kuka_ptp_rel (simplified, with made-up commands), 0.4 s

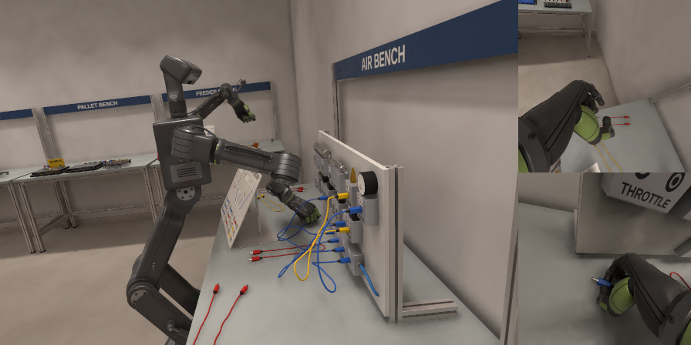R joints 71 17 -114 96 27 -84 150, 488 -59 -5, 24 20 -95, 72 -69 4, 1, tips 18 34 105, 19 56 106, 7 44 71, -10 40 63, -21 39 57. L joints 109 93 -74 120 -102 95 -61, 407 443 411, 56 -40 -73, -21 -92 34, 14, tips 17 -27 106, 18 -67 108, 6 -43 74, -9 -41 66, -22 -39 60. Torso joints 461. Base. Camera 49 -1209 554, 20 95 -25, 97 -23 -11

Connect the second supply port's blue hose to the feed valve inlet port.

R: PTP_REL {A1 0.39, A2 0.21, A3 0.35, A4 0.63, A5 0.31, A6 -0.46, A7 -0.26}
R: GRIP(0.6)
R: SET_thumb({thumb_x 0.1, thumb_y 1.1, thumb_z -0.6})
R: SET_index({index_x -0.2, index_y -1.1, index_z 0.1})
R: SET_middle({middle_x 0.0, middle_y 0.1, middle_z -2.7})
R: SET_ring({ring_x 0.1, ring_y -0.1, ring_z -2.7})
R: SET_little({little_x -0.6, little_y 0.3, little_z -2.2})
L: PTP_REL {A1 0.02, A2 0.06, A3 0.01, A4 0.03, A5 0.02, A6 0.00, A7 -0.02}
L: GRIP(13.3)
